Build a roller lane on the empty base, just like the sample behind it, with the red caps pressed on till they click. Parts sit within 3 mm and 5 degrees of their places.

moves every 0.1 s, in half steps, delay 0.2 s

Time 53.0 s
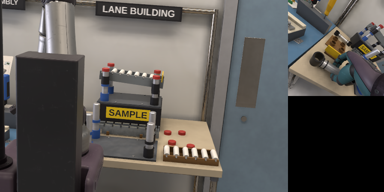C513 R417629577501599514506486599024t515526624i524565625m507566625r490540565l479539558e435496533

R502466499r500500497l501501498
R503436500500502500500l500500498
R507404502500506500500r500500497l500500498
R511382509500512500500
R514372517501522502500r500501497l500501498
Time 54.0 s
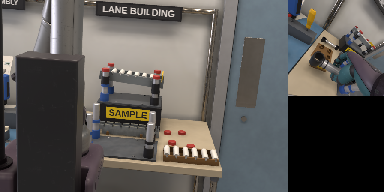C513 R421600582504599515525485596023t515527624i524565626m507565625r490541558l479540552e449488499

R534468539499550498500m499495498r499501499l500501499
R536472535500550500500
R537474534500550500500
R541474528500550500500
R542474524500550500500
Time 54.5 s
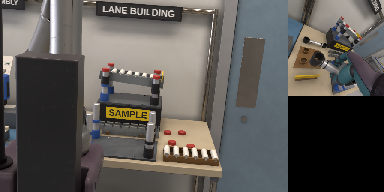C513 R427593590508599511557486581023t515527624i524565626m506565625r490542556l478542551e447489502

R544474517500552500500
R546474513500552500500
R546474507500550500500
R549474505500550500500
R551474498500550500500
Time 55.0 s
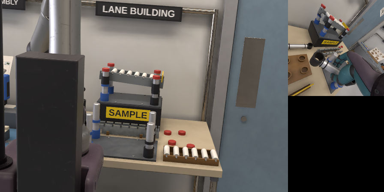C513 R436588594511599508582486556023t515527624i524565626m506565625r490542556l478542551e445489509

R554474495500550500500
R554476492500550500500
R553480491500550500500
R553488491500550500500
R553498491500548500500
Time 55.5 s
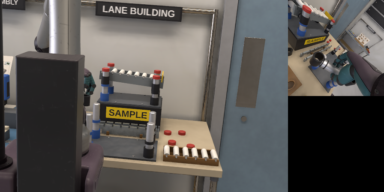C513 R446583594513599504596487525023t515527624i524565626m506565625r490542556l478542551e444490513

R547512491499542498500
R534532494499530498500
R520538496500518500500
R510530496
hold
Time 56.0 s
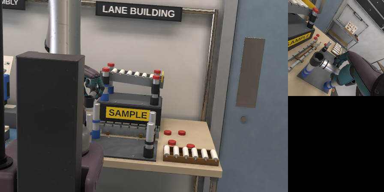C513 R455585593514599499599486496023t515527624i524565626m506565625r490542556l478542551e443491519

hold
hold
hold
R503508497500500497500
R504516499499502496500
R504524499
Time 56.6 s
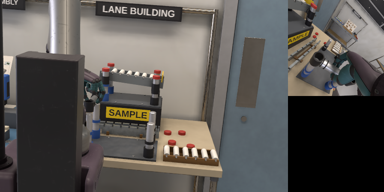C513 R456588593514599499599486494023t515527624i524565626m506565625r490542556l478542551e442492521

R504524499
R503518497
hold
R500502497
hold
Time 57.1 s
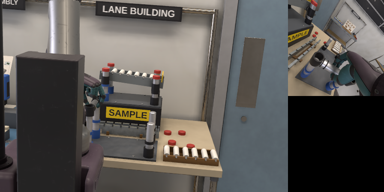C513 R456593593516599498599484493023t515527624i524565626m506565625r490542556l478542551e441493525

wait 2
R502518499
R502538499
R503560497
R503566497
R502564496
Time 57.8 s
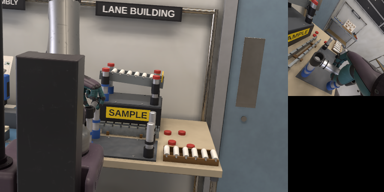C513 R456595593516599498599484493023t515527624i524565626m506565625r490542556l478542551e441493527

R500554497
R500534497
hold
R503504497
hold
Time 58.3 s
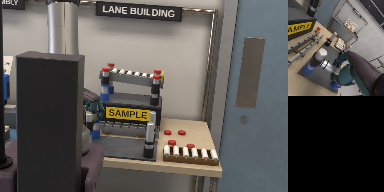C513 R456607593516599498599484493023t515527624i524565626m506565625r490542556l478542551e438497534

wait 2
Rt501508499i499495499m500497499
R502500499t500503500i500498500m500499500
Rt500499500i500501500m500501500
Rt500497500i500503500m500503500
Rt500495500i500505500m500505500
Rt500494500i500508500m500507500r500500503l500498504
Rt500497500r500499504l500499503
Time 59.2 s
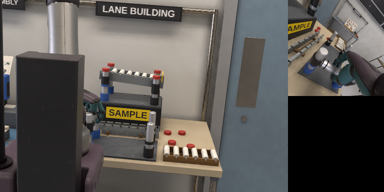C513 R456608593516599498599484493029t515523624i524568626m506568625r490542556l478542551e438497535

Ri500503500r500498507l501498506
Rr500500504l501500503
Rr500500504l500500503
R502494499r500500502l500500502
R503476497r500500502
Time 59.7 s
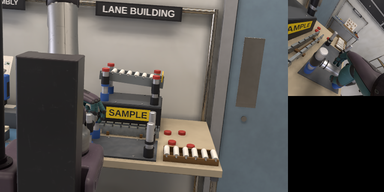C513 R456608593516599498599484493038t515520624i524573626m506573625r490541563l478540557e438497535

R502452499r500500502
R494426505500494500500l501500501
R483414514500486500500r500499501
R468426528500472500500l501499501
R456450538500462500500
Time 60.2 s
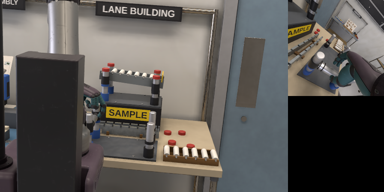C513 R456600593516599499599484495038t515520624i524573626m506573625r490541566l479540559e439495531

R447476546500454500500
R443496550500452500500
R443508550500450500500
R443516550501450502500
R447518552501450502500
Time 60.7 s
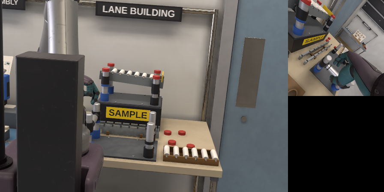C513 R446593602515599502596484522038t515520624i524573626m506573625r490540566l479539560e439493526

R449520555501452502500
R454520556501452502500
R458520558501450502500
R462520560501450502500
R466520561500450500500
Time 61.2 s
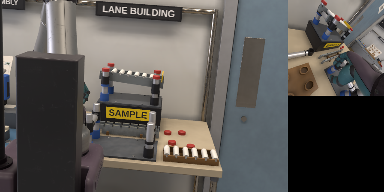C513 R435597613513599507584485553038t515520624i524573626m506573625r490540566l479539560e437495529

R471520565500452500500
R476520566501452502500
R483520568501450502500
R485520571501450502500e516516539
R491520574501450502500
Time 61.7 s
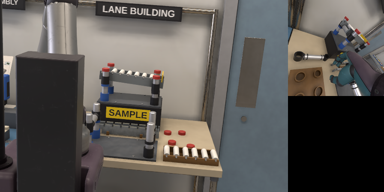C513 R428601627510599511561485578038t515520624i524573626m506573625r490540566l479539560e437497535

R492522576501452502500
R493526575501452502500
R493530575501452502500
R495540573501454502500
R495548571501456502500
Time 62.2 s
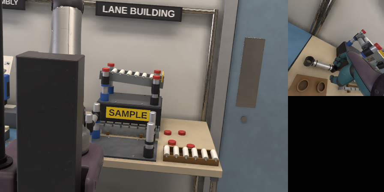C513 R425606642505599513531486594038t515520624i524573626m506573625r490540566l479539560e440501544

R498556552501468502500
R498556531501480502500
R501542513501490502500
hold
hold
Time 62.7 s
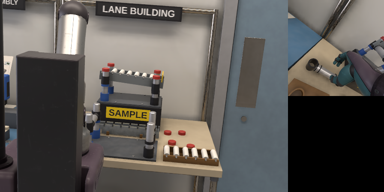C513 R424617654502599514507486599038t515520624i524573626m506573625r490540566l479539560e442509555

hold
hold
R502512499
R502528499e485516513
R503540497
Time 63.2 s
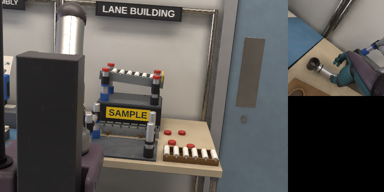C513 R423619654501599514506486599038t515520624i524573626m506573625r490540566l479539560e440511557

R503544497
R503542497
R500540497
R502526499
R502514499
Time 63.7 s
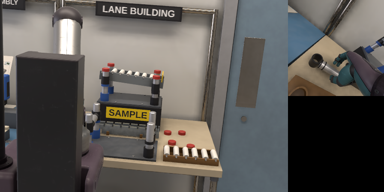C513 R423627654501599514506486599038t515520624i524573626m506573625r490540566l479539560e437515560

hold
hold
hold
Rt500505500i500493500m500495500
hold
Rt500505500i500493499m500495500
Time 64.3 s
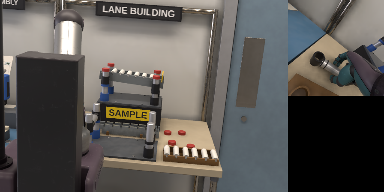C513 R423629654501599514506486599038t515520624i524573626m506573625r490540566l479539560e437516561

Rt500504500i500493499m500495500
Rt500504500i500498500m500495500
Rt500499500m500495500
Rt500502500i499498500m500499500
Rt500507499i499495499m500498499r500500499l500500499
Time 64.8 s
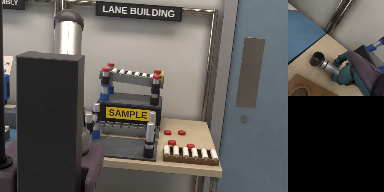C513 R423629654501599514506486599025t515526625i524565626m506566625r490540566l479539560e437516561

Rt501512497i499494498m500497498r500500497l500500498
Rt501513497i499494498m500495498l501500497
R503496497r500500497
R503476497t501513497i499492498m500494498r500500497l501501497
R503452497
R502416499r500500497l500500498
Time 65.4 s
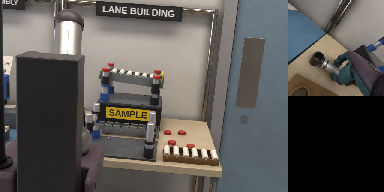C513 R423629654501599514506486599023t515527625i523565626m506565625r490540563l479539557e437516561

R503390497r500501497l500500498
R505368496500502500500
R509360492500504500500
R526364478500512500500r500501498l500501498
R548380461500522500500
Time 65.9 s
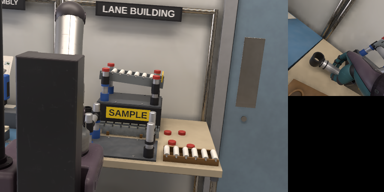C513 R424611654501599515507485599023t515526625i524564626m506565625r490541559l479540553e445507552

R573414444498536501500
R590448433498544501500r500501499l500501499e508460430
R599472427498550501500e501468438
R602484425499552498500e498472443
R603486424499552498500
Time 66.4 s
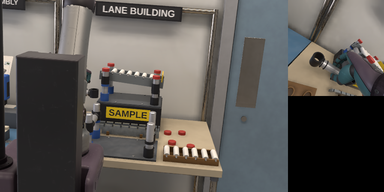C513 R435592645504599514527486595023t515526625i524564626m506565625r490542557l478541551e449497537

R603486424499552498500
R603486424500552500500
R603486424500552500500
R605486422500552500500
R606486424499552498500
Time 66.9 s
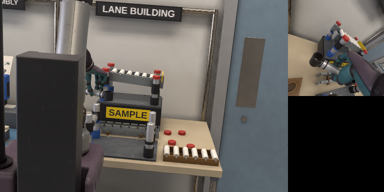C513 R454589632508599512556486582023t515526625i524564626m506565625r490542556l478541551e449493528

R603486424499552498500
R604486425499552498500
R603488424500552500500
R604486425500552500500
R603486424500554500500
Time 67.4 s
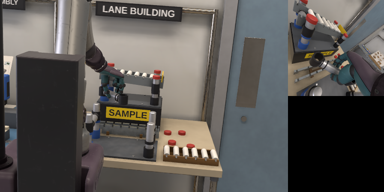C513 R475587617512599508581486557023t515526625i524564626m507565625r490542556l478541551e449491520

R603486424499554498500
R603486424499552498500
R603488424500552500500
R600500426500550500500
R594516431500548500500
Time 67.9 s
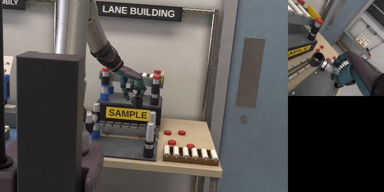C513 R498584600514599503597486520023t515526625i524564626m506565625r490542556l478541551e451490516

R570538447499536498500
R543550468
R518542484
R505524493500502500500
R502508496
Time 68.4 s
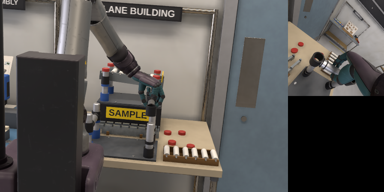C513 R513589590514599499599486495023t515526625i524564626m506565625r490542556l478541551e453491520

hold
Ri500494498r499501499
hold
R500502497500502500500
R502512499501504502500
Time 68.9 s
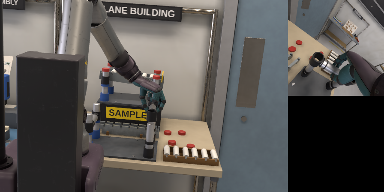C513 R513592589514599499599486494023t515526625i524564626m507565625r490543556l478541551e453492522

R502522499
R503526500
R502524499
hold
hold
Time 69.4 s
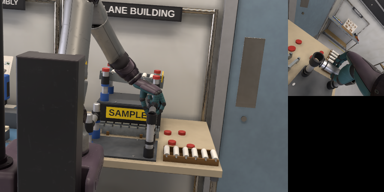C513 R514595589514599499599486492023t515526625i524564625m507565625r490543556l478542551e453492524

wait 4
R499498498
hold
Rt502513497
hold
hold
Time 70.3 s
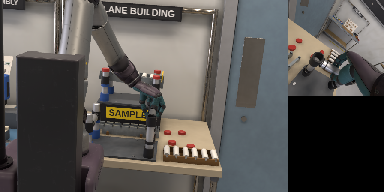C513 R513597589514599499599486492023t515526625i524564625m507565625r490543556l478542551e453493526

R500518497e509504511
R500540497
R500560497
R500568497
R499564498
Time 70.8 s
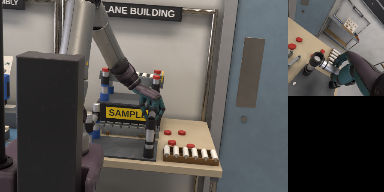C513 R513601589514599499599486492023t515526625i524564625m507565625r490543556l478542551e454493527

R500554497
R500534497
R500516497
R500504497
hold
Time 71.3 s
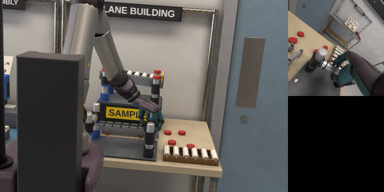C513 R513612589514599499599486492023t515526625i524564625m507565625r490543556l478542551e456497536

hold
Rt501507498i499497499m499497499
Rt500499500i500500501m500499500
Rt500498500i500502500m500502500
Rt500496500i500504500m500504500
Rt500495500i500507499m500507500r500499502l500499501
Rt500497500r501497503l501497503
Ri500503500m500503500r500499505l501498505
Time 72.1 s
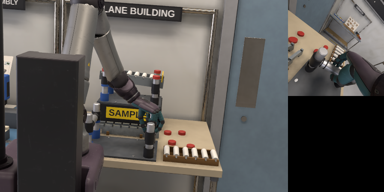C513 R513612589514599499599486492029t515523625i524568625m506568625r490543556l478541551e456497537

Rr500499503
R502486499i499500500r500501505
R500464497t500501500r500499505l500501503
R494442502501496502500
R485428507498486501500r500500502l500500502
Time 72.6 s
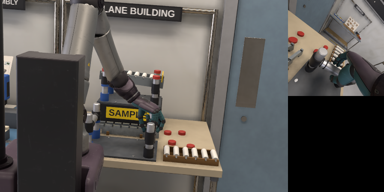C513 R513611589514599499599486492036t515521625i524572625m506572625r490541562l479539556e456497536

R472434516498474501500r500500501l500500501
R461452526498464501500l500500501
R453472531498456501500
R449488533498452501500
R449496533498450501500l501499501
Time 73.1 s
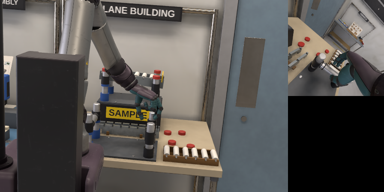C513 R508599593513599501599487509035t515522625i523572625m506572625r490540566l478540559e453492525

R449502533498450501500
R454502535500450503500
R455504537500450503500
R459506538500450503500
R462506541500452503500
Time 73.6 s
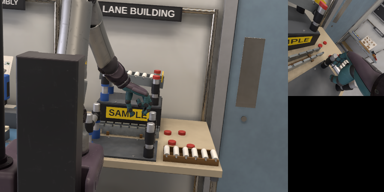C513 R499599600511599503591489540035t515522625i523572625m506572625r490540566l479539560e452491521

R467504544498452501500
R471504546498452501500
R477504549498450501500
R481506551500450503500
R485506553500450503500
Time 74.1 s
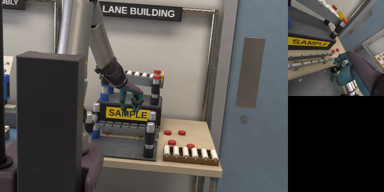C513 R491601609509600505573490568035t515522625i523572625m506572625r490540566l479539560e453492522

R489504555500450503500
R492506558500452503500
R496506559501452502500
R497512561501452502500
R499518559501450502500
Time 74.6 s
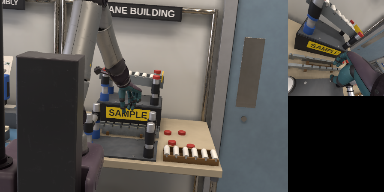C513 R488602620505600506545493589035t515522625i523572625m506572625r490540566l479539560e460494526

R499532557500452503500
R499552554500456503500
R498566544501464502500
R498570528
R498556513501488502500
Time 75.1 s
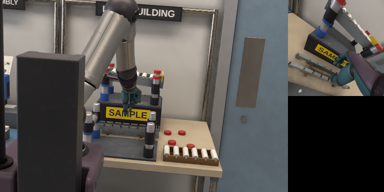C513 R487609632502600506514494599035t515522625i523572625m506572625r490540566l479539560e482502531

R498534501
hold
hold
hold
hold
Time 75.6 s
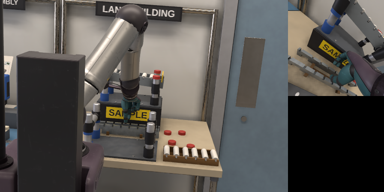C513 R487618635500600507507493600035t515522625i523572625m506572625r490540566l479539560e490509538

Rt500506500i500496500m500495500
hold
Ri500496500m500495500
Rt500503500i500496500m500496500
Rt500503499i500499500m500499500
Rt500508498i500497499m500497499r500500498l500501498
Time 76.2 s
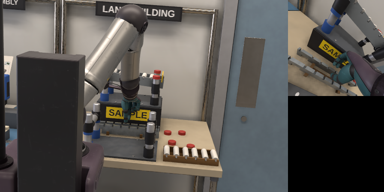C513 R487618635500600507507493600024t515528625i523567625m506566625r490540566l479539560e490509538

R500502500t500501500i500499500m500499500r500499500l500501500
R500514506502500499500t500504499i500498500m500497499r500500499l500500499
R499528511t501506499i500497500m500496499r500500497l500500498
R499540511t500497500i500500501m500501500r500500501l500499501
R500542506t499495501r500500502
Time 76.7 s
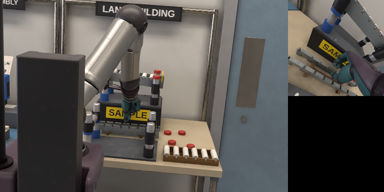C513 R487619635500600507507493600016t515533623i523565625m506563625r490540565l479539559e489509538

R500532500i500501500m500503501r500500502l500500502
Rt500497501
hold
hold
hold
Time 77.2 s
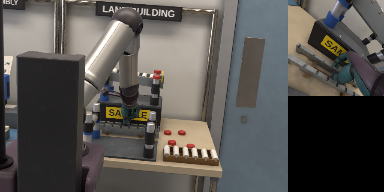C513 R487626637501600507507493600020t515529624i523564625m506565625r490540566l478539560e486511545

Rt500505500i500496500m500495500
hold
Rt500505500i500496500m500495500
Rt500505500i500496500m500495500
Rt500504500i500496500m500495500
Rt500504500i500496500m500499500
Rt500502499i500499500m500499499
